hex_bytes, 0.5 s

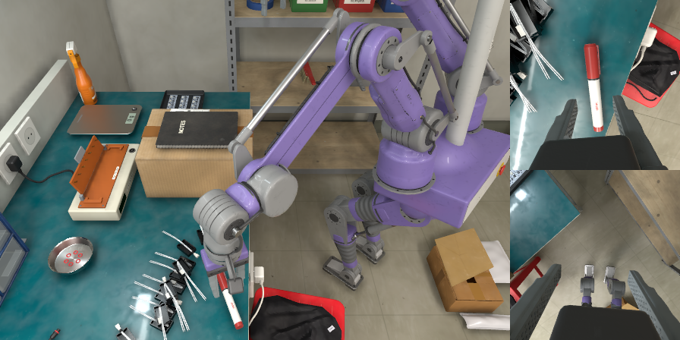R 65 444 1214, 0 100 0, 70 0 71, 80. L -52 701 365, 0 100 0, 92 0 38, 42. Camera 764, 0 70 71, 100 -1 0

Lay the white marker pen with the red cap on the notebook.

8008008008008008000008027FC8028037FF7F5831
